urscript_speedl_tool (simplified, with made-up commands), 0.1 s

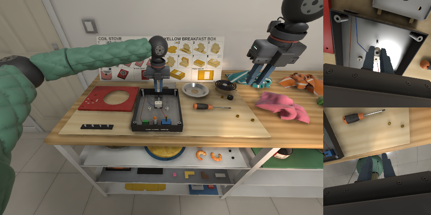R 307 212 377, 0 99 14, 100 0 -2, 23. L -17 375 575, 0 100 0, 100 0 -2, 14. Base. Camera 476, 0 66 75, 100 0 0

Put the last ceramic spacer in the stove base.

right: speedl(in_tool([0.000, 0.000, 0.000, 0.00, 0.00, 0.00]), a=5)
right: rq_move(202)
left: speedl(in_tool([0.000, 0.000, 0.057, 0.00, 0.00, 0.00]), a=5)
left: rq_move(255)
set_base([0.000, 0.000, 0.00])
